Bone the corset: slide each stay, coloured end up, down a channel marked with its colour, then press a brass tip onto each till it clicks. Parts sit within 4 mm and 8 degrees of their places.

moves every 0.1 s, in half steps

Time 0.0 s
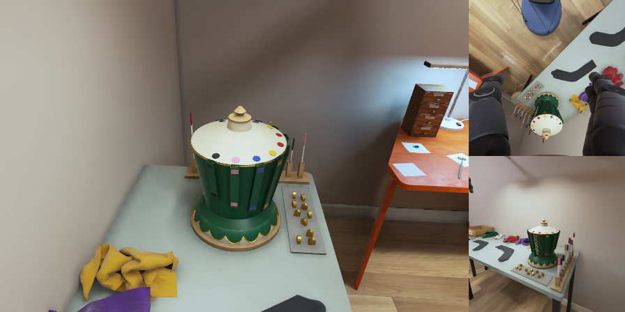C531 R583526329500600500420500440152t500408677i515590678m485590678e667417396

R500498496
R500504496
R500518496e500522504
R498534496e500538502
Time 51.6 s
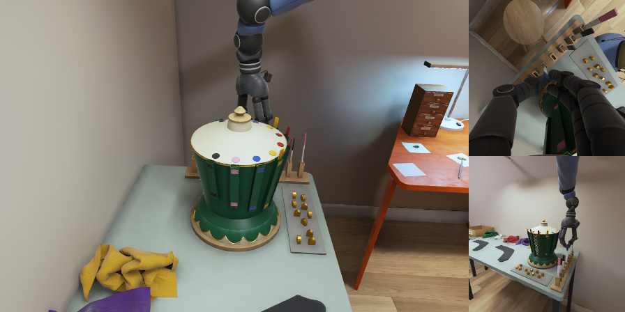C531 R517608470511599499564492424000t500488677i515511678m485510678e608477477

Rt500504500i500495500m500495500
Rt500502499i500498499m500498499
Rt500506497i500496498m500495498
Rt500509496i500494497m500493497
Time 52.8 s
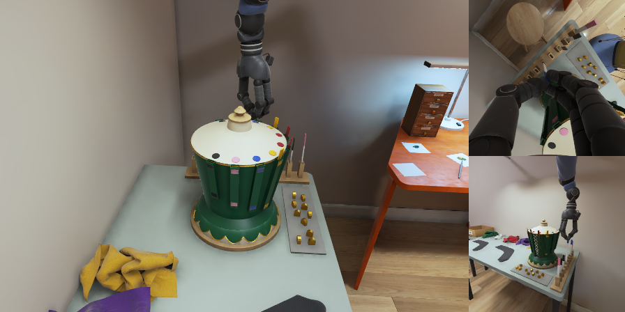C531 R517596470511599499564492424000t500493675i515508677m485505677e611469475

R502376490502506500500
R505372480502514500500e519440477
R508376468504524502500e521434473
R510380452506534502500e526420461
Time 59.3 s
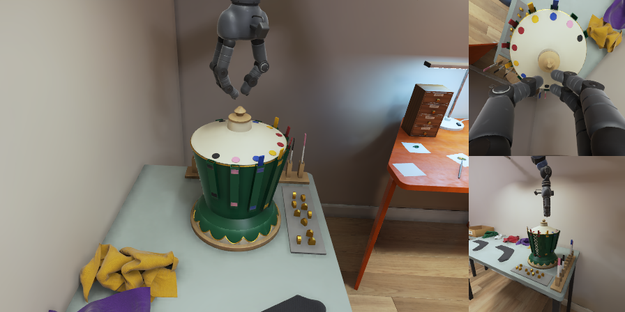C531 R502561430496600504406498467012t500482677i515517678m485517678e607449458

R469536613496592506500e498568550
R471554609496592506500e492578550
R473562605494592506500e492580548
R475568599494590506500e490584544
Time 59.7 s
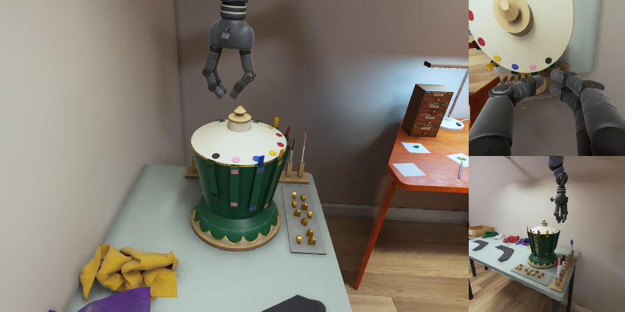C531 R497571451496600502403495525012t500482677i515517678m485517678e606463468

R475572595494588506500e488584537
R478574585496574504500
R480574573496556502500
R486568551498532502500
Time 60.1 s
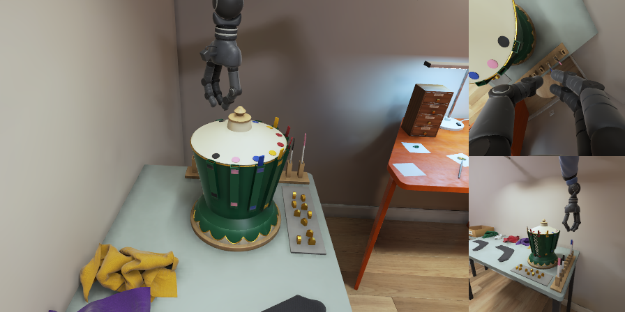C531 R491589471495600499433497574012t500482677i515517678m485517678e604479475

R491562530502516502500
R495544512
R500528500
R500512496500500502500
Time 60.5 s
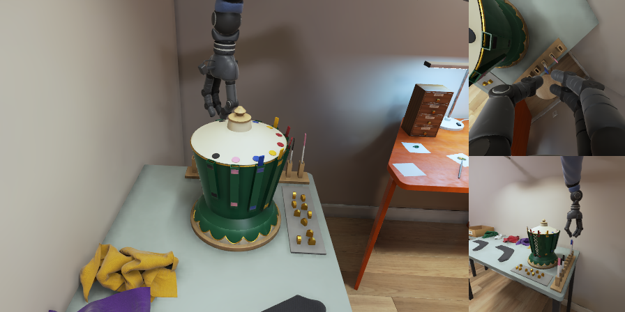C531 R491598474494600501436496577012t500482677i515517678m485517678e603486477

R500504496
hold
R500498496
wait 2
R500510496e488506493
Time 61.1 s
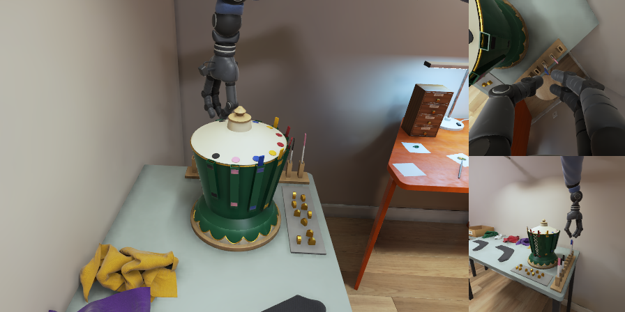C531 R491598474493600500436496577012t500482677i515517678m485517678e603487477

R498524496
R496536496
R498538498
R500532498
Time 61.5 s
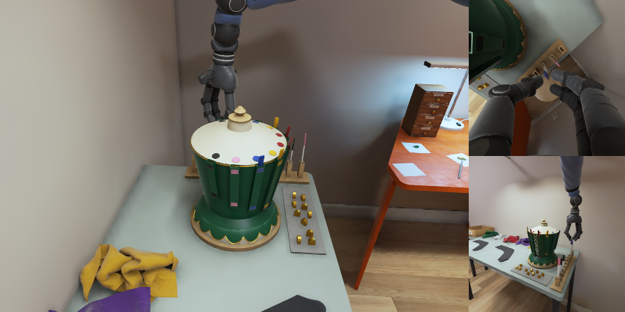C531 R490604474494600500436496577012t500482677i515517678m485517678e601491477

R502520498
R500506498502498500500
R500498496
R500496496
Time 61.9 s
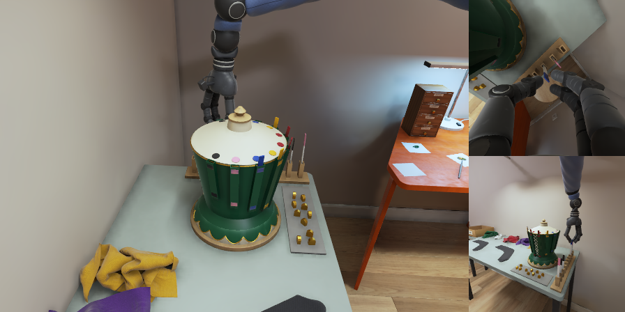C531 R490608474494600501435495576012t500482677i515517678m485517678e601492477

Rt500505500i500497501m500496500
Ri500496501m500495500
Rt500506500i500496500m500495500
Rt500505500i500494500m500495500
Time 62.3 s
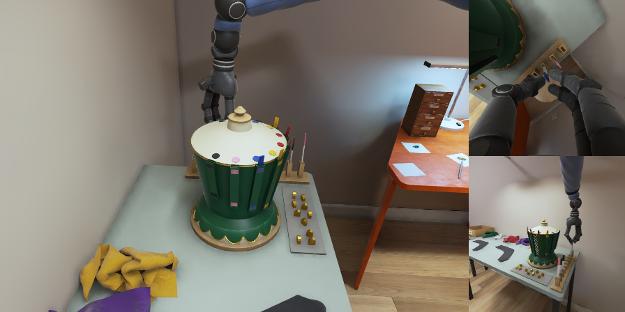C531 R490608474494600501435495576004t500487677i515513678m485513678e601492477

Rt500505500i500494500m500495500
Ri500495500m500495500
Rt500503499i500498499m500498499
Rt500506497i500496498m500496498
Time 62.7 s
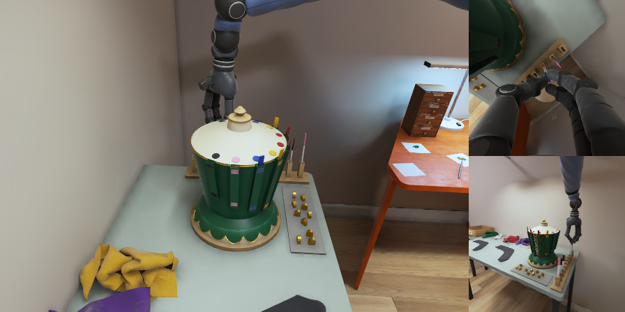C531 R490608474494600501435495576000t500491677i515509679m485507678e601492477

Rt500510496i500493497m500494497
R500494496t500509496i500493497
R500478496i500492497
R500456496m500495498
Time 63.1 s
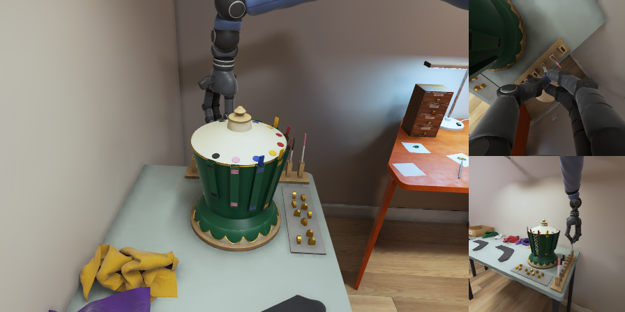C531 R490608474494600501435495576000t500494676i515508678m485506677e601492477

R502422498e499462488
R502398496e505446484
R508376492498490500500m500495498e513436485
R521368489496476500500e525432489
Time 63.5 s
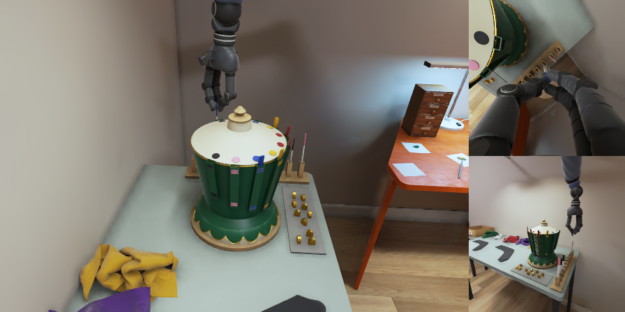C531 R490591474493600501435495576000t500494676i515508678m485506677e604480475

R535368486494452504500e544428500
R547372480492434506500e558428505
R557376477490424510500e570430509
R563380475489420512500e574434508
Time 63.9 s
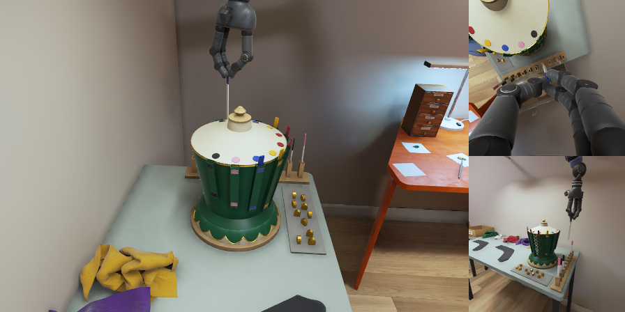C531 R499561470490599492409494541000t500494676i515508678m485506677e618464477

R567388473491422514500e578442510
R570402467491428514500e578452512
R570426463493440512500e575466516
R568456459496452510500e567482519
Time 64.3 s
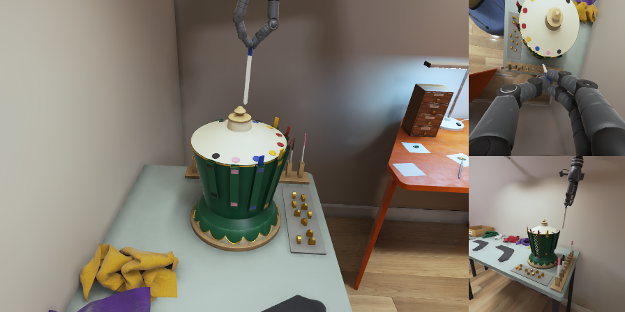C531 R514541464487597481401485492000t500494676i515508678m485506677e636452480

R556494459496468506500e551504522
R540522464496482504500e533518524
R519532475
R505524486
